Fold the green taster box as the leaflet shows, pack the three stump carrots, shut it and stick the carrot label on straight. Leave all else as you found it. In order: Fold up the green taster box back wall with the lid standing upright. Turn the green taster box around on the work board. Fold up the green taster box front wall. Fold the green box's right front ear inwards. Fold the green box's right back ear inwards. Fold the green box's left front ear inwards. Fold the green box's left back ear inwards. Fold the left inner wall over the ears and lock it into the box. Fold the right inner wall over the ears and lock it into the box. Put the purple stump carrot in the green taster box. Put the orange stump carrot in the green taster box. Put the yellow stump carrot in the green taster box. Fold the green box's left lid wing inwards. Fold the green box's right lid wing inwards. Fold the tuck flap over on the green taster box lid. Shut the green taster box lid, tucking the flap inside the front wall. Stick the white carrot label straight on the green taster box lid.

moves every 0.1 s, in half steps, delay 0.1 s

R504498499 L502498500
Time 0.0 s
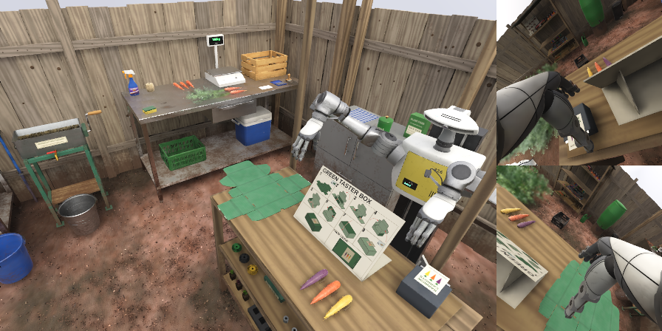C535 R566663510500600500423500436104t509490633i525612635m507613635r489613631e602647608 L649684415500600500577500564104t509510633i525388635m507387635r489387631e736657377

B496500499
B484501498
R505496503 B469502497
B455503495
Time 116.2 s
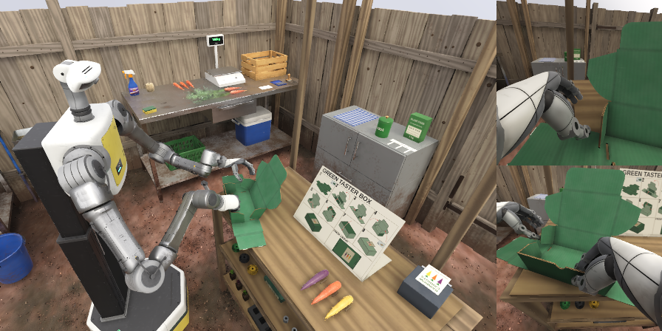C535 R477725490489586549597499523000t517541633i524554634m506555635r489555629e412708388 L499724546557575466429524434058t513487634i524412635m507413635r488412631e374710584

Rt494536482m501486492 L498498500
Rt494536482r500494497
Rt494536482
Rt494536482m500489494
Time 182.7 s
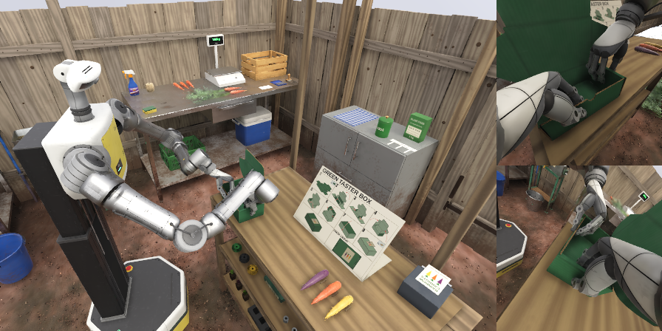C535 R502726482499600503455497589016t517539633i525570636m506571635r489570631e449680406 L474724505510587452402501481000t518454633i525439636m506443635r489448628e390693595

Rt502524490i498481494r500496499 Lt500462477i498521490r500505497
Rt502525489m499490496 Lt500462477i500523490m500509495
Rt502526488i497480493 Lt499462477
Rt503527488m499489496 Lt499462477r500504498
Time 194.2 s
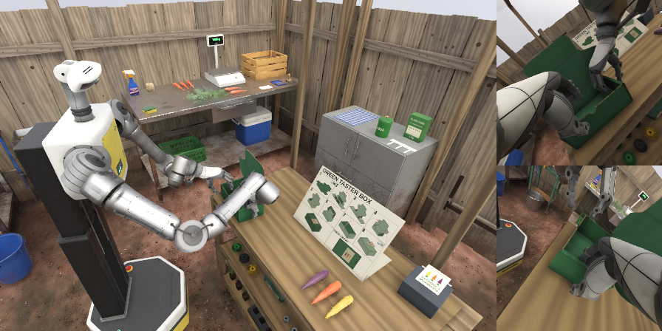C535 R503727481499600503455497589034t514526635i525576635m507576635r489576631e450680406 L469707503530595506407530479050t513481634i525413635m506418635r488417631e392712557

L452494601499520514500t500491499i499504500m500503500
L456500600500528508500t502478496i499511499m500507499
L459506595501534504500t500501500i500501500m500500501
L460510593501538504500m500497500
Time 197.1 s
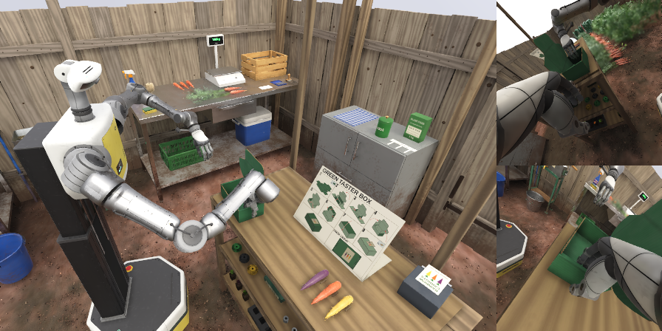C535 R503722481499600503455497589034t514526635i525576635m507575635r489576631e450680405 L435715583511599487436517575048t513481634i525418635m506417635r488417631e336641635

R497410494502510500500
R495436493502520500500i500503500
R492470489502530502500
R490492488504534501500
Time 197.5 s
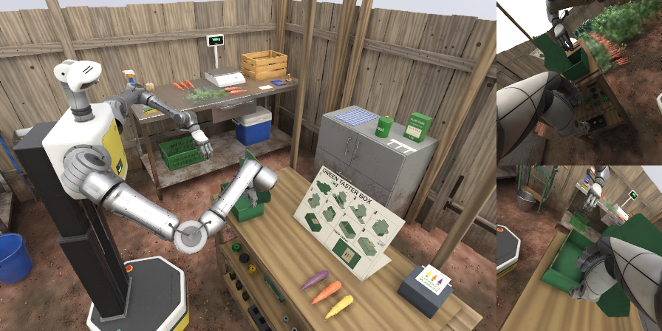C535 R502707480500600504465496594043t514521635i525581635m507581636r489581631e451675400 L435715583511599487436517575048t513481634i525418635m506417635r488417631e336641635

R492494487504536501500
R490492488504536501500
R490492490504536499500
R490494490504536499500
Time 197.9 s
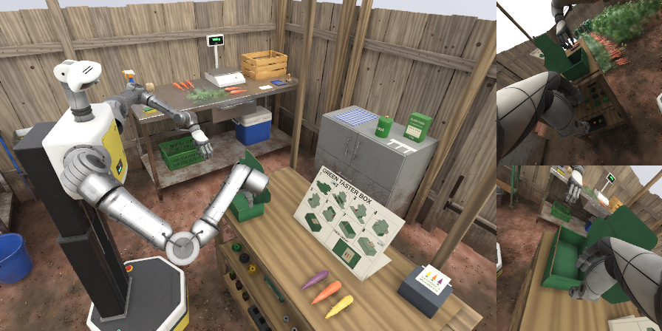C535 R500706478500600506491494599043t514521635i525581635m507581636r489581631e446680393 L435715583511599487436517575048t513481634i525418635m506417635r488417631e336641635

R490494488502536500500
R490494488502536500500
R490494490504536501500
R490494490504534501500
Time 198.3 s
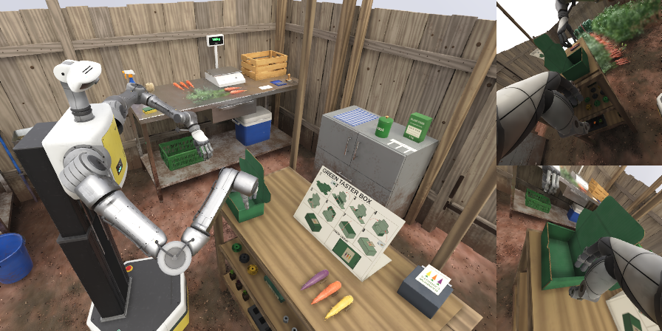C535 R499705476502600508518492598043t514521635i525581635m507581636r489581631e440685388 L435715583511599487436517575048t513481634i525418635m506417635r488417631e336641635

R490494490504534499500
R490494490502536500500
R490494490502534500500
R493494493502520500500
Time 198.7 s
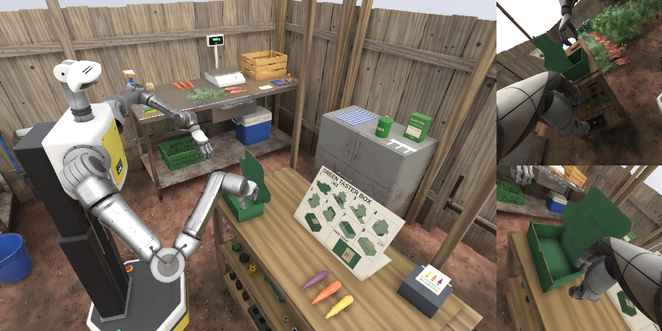C535 R497704475504599509543490590043t514521635i525581635m507581636r489581631e434690386 L435715583511599487436517575048t513481634i525418635m506417635r488417631e337641635

hold
hold
R499500496500500500500
hold
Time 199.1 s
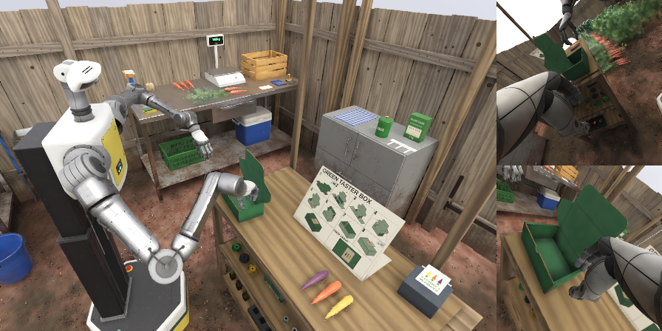C535 R497703474505599510548489587043t514521635i525581635m507581636r489581631e432692386 L435715583511599487436517575048t513481634i525418635m506417635r488417631e337641635

R497490496e502490500 L498490498e502496500
R498476498e502474500 L498476498e502480500
R498460498e502460502 L497460496e502466500
R498448498e504454501 L497448496e502456500
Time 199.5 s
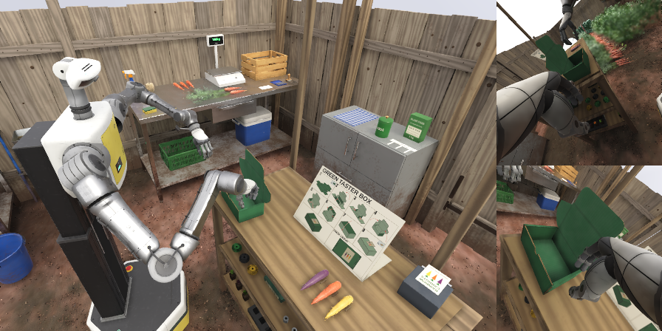C535 R497700474505599510548489587043t514521635i525581635m507581636r489581631e432689385 L435711583511599487436517575048t513481634i525418635m506417635r488417631e336639635

R498444498e507452503 L498444498e502452500
R500450498e504454501 L500450498e502458500
R500454498e502456502 L500454498e502462500
R500458498e500458502 L498458498e502464500
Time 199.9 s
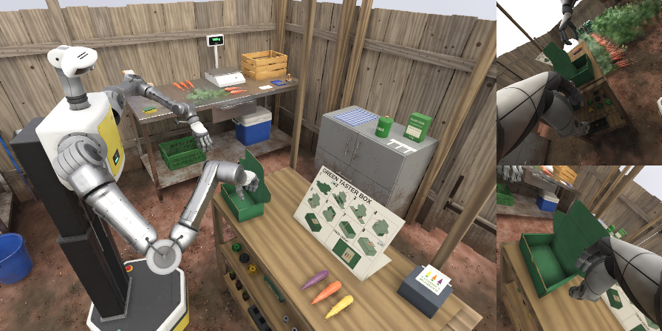C535 R497689474505599510548489587043t514521635i525581635m507581636r489581631e433679385 L435701583511599487436517575048t513481634i525418635m506417635r488417631e336628635

R498456498e500458502 L498456498e502460500
R497458496e500458502 L498456498e502462500
R497458496e500458502 L497458496e502464500
R497466496e496462503 L497466496e504470499
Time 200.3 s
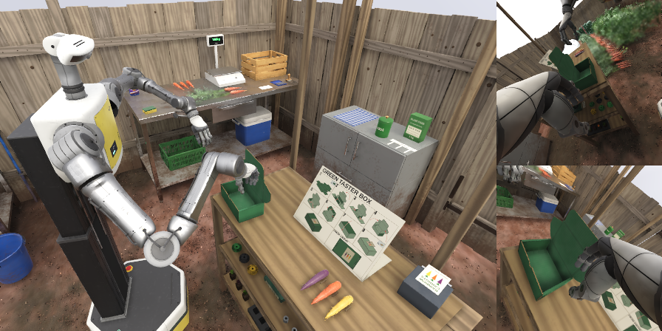C535 R497680474505599510548489587043t514521635i525581635m507581636r489581631e433670385 L435692583511599487436517575048t513481634i525418635m506417635r488417631e336619635

R498480498e496474503 L498480498e504484499
L500492498
hold
hold
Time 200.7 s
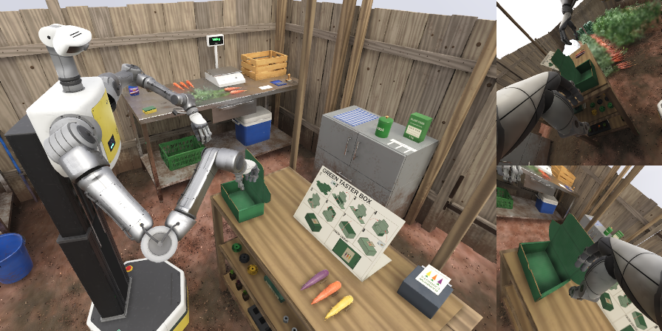C535 R496677474505599510548489587043t514521635i525581635m507581636r489581631e432665385 L435688583511599487436517575048t513481634i525418635m506417635r488417631e336615635

hold
hold
B501497502
B504489505
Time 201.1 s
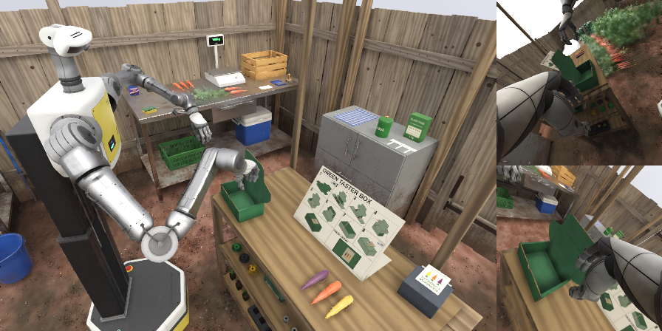C535 R497677474505599510548489587043t514521635i525581635m507581636r489581631e432665385 L435688583511599487436517575048t513481634i525418635m506417635r488417631e337615635

B509478511
B513467516
B517456521
B520449524
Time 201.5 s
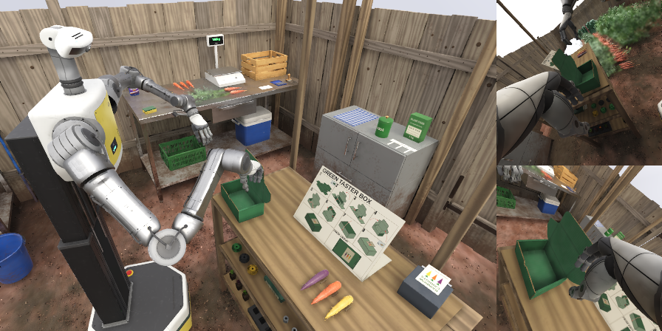C535 R502677471505599510545489589043t514521635i525581635m507581636r489581631e439665380 L438688577512598487433517572048t513481634i525418635m506417635r488417631e337615628

B523443527
B524439529
B525438530
B525440529
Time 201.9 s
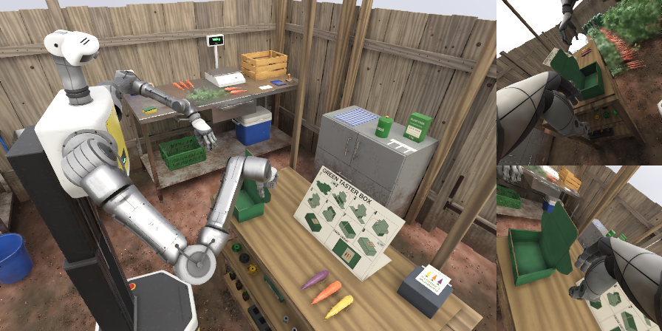C535 R518677462504599510538489592043t514521635i525581635m507581636r489581631e461665368 L444688563513599488428517567048t513481634i525418635m506417635r488417631e340615606

B524442528
B521446526
R498498498 B518453523
B515462518
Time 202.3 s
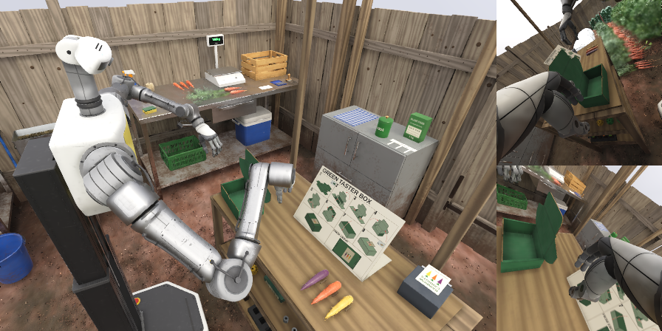C535 R534677455503599511530489595043t514521635i525581635m507581636r489581631e485665357 L452688550513599490422517561048t513481634i525418635m506417635r488417631e344615584

B511472513
B507483508
hold
hold
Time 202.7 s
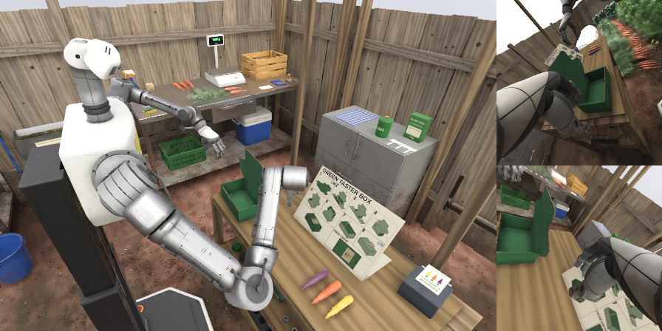C535 R541677452502599511527489596043t514521635i525581635m507581636r489581631e497665351 L456688544514599490420517558048t513481634i525418635m506417635r488417631e347615573

hold
hold
hold
hold
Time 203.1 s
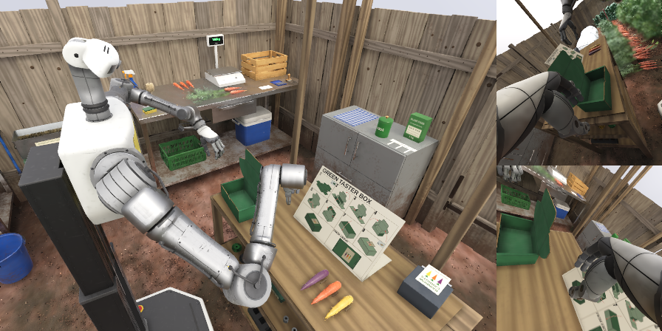C535 R539677453503599510527489596043t514521635i525581635m507581636r489581631e498665352 L455688545514598490420517558048t513481634i525418635m506417635r488417631e347615573

hold
hold
L496498499
hold
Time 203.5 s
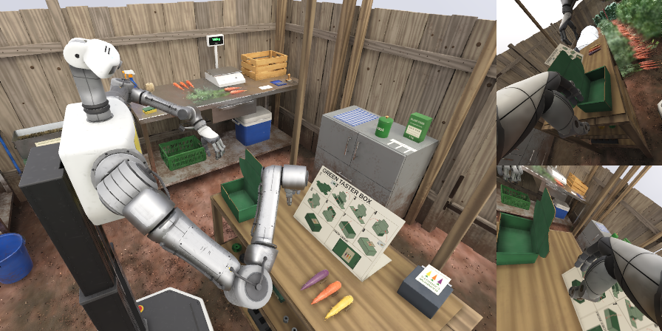C535 R540677453502599511527489596043t514521635i525581635m507581636r489581631e498665352 L456688544514599490420517558048t513481634i525418635m506417635r488417631e347615573

hold
R504504489500512500500
R508510478500526500500
R511514470500536500500
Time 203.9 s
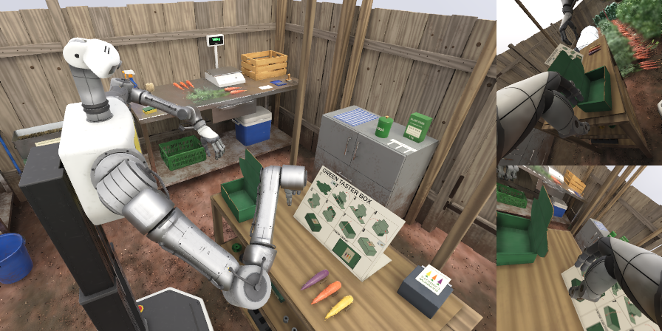C535 R541678452503599510532489594043t514521635i525581635m507581636r489581631e497665351 L455688545514599490420517558048t513481634i525418635m506417635r488417631e347615573

R510514468500538500500
R511514470500538500500
R511516470500538500500
R511516472500538500500
